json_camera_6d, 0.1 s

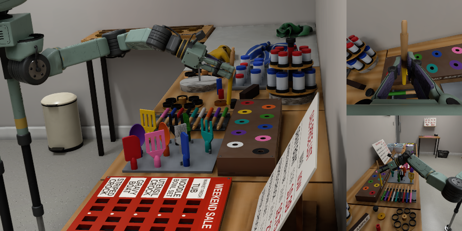R 177 -149 1868, 91 41 -1, -24 52 -82, 13. Base. Camera 655, -8 -95 -31
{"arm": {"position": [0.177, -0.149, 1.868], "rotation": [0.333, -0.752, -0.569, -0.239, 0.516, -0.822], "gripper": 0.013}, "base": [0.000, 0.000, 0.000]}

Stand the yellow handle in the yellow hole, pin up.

{"arm": {"position": [0.209, -0.149, 1.860], "rotation": [0.251, -0.875, -0.415, -0.210, 0.369, -0.905], "gripper": 0.000}, "base": [0.000, 0.000, 0.000]}
